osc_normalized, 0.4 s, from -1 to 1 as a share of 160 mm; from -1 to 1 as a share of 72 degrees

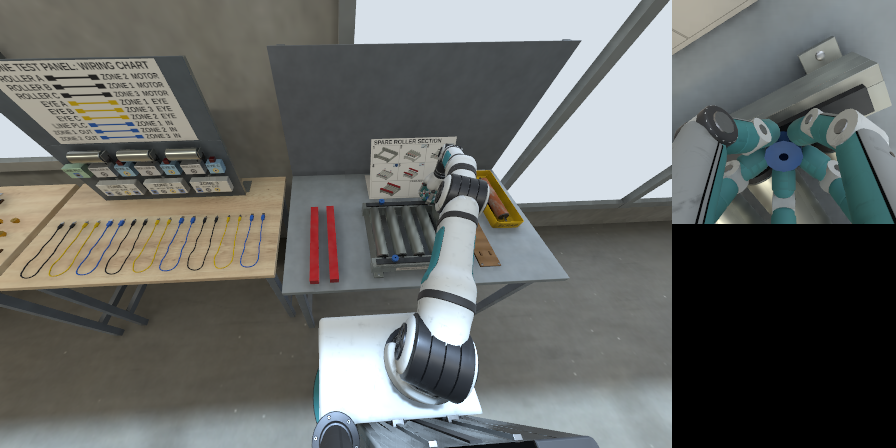R 729 -303 102, 0 0 -100, -99 -13 0, 21, tips 0 -19 145, 18 -6 145, 11 15 145, -11 15 145, -17 -6 145. Base. Camera 18 181 886, 60 -3 -80, -6 -100 0

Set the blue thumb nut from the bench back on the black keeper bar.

[0.005, 0.000, -0.001, 0.003, -0.002, -0.229, 0.92, 0.000, 0.007, -0.007, 0.000, 0.000, 0.000, 0.000, 0.000, 0.000, 0.010, 0.009, 0.004, 0.000, 0.000, 0.000, 0.000, 0.000, 0.000]
